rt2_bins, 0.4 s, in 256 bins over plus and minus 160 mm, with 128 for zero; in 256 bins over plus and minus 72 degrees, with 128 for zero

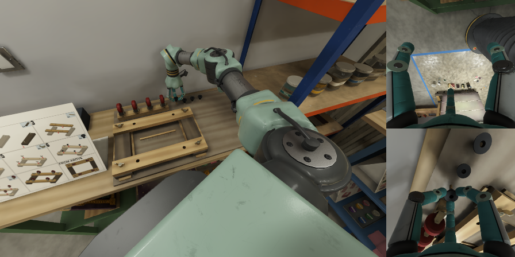R 623 -412 61, 0 0 -100, -91 40 0, 21, tips 0 -18 145, 17 10 146, -16 8 145. L 347 396 281, 0 0 -100, 0 -100 0, 142, tips 0 82 147, 71 -41 147, -71 -41 147. Base. Head -42 52. Camera 81 -50 600, 45 -42 -79, -68 -74 0

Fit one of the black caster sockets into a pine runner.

0 117 147 156 128 128 128 245 128 128 128 128 128 128 128 128 128 128 128 128 128 128 128 0 128 128 128 128 128 128 128 128 128 128 128 128 128 128
